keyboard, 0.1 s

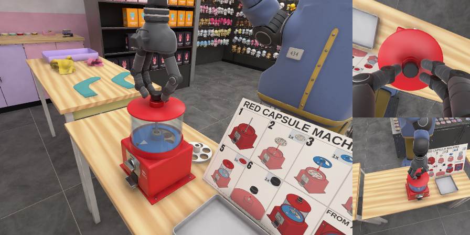R -47 205 522, -1 100 0, -83 -1 56, 38, tips 0 -31 176, 15 29 178, -15 28 178. Camera 1243, 2 48 88, 100 -4 0

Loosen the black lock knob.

> e11
